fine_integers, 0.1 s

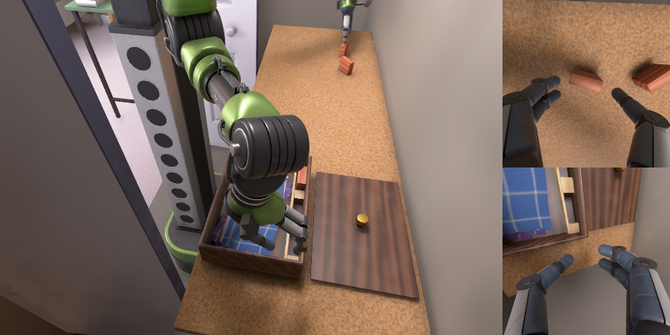R 301 -497 973, 44 1 -90, 90 0 44, 36, tips 0 -27 146, 12 26 146, -12 26 147. L 440 540 910, 16 -3 -99, -7 -100 2, 75, tips 0 47 145, 12 -46 147, -12 -45 146. Base. Camera 298 -756 1451, -14 66 -74, 98 20 0
30112,-49660,97269,19670,19776,4594,3576,0,-2706,14552,1152,2577,14621,-1151,2585,14667,43970,53997,91018,31004,-1100,2472,7538,0,4694,14544,1151,-4561,14658,-1152,-4548,14636,0,0,0

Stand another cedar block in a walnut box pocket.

30142,-49644,97267,19686,19786,4600,3603,0,-2727,14555,1151,2587,14615,-1151,2595,14661,43950,53905,91004,31012,-1097,2472,7567,0,4720,14544,1151,-4595,14658,-1152,-4583,14636,6,0,-1
